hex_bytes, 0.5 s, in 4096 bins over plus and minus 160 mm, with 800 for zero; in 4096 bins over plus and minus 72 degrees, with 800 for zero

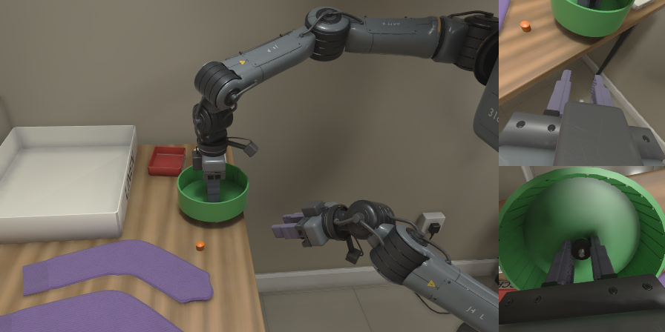R -56 606 780, 0 100 0, 15 0 -99, 27. L 107 594 658, -66 56 51, 61 0 79, 32. Base. Camera 649, 3 56 83, 100 -5 0

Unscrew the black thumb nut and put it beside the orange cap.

80C7FF82B8007FE675FFF800800800800800800A93800800800
